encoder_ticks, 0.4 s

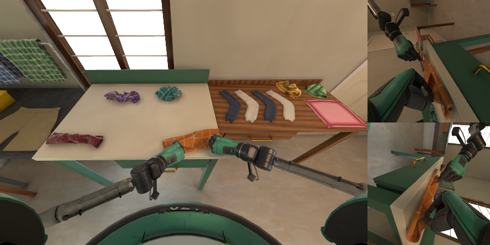R joints 13 70 -55 121 23 -3 -44, 405 -144 887, 84 12 -53, -15 99 0, 0, tips 15 40 123, 17 53 124, 7 45 65, -10 42 58, -22 41 53. L joints 6 47 -59 128 -25 -39 -9, 370 44 889, 83 13 -54, -15 99 -1, 0, tips 15 -38 123, 17 -53 124, 7 -45 62, -10 -43 56, -22 -42 51. Torso joints 340. Base. Head 0 48. Camera 96 0 1393, 64 0 -77, 0 -100 0
2197,2843,1427,3422,2305,2016,1549,0,15,40,123,17,53,124,7,45,65,-10,42,58,-22,41,53,2122,2579,1378,3502,1759,1608,1942,0,15,-38,123,17,-53,124,7,-45,62,-10,-43,56,-22,-42,51,340,0,0,2048,2049,2595

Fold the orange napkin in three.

2183,2841,1437,3422,2300,2016,1548,0,15,42,122,17,51,124,7,45,64,-10,42,57,-21,41,53,2114,2576,1378,3499,1747,1610,1946,0,17,-49,119,18,-43,120,7,-45,63,-10,-43,56,-21,-41,51,340,0,0,2048,2048,2595
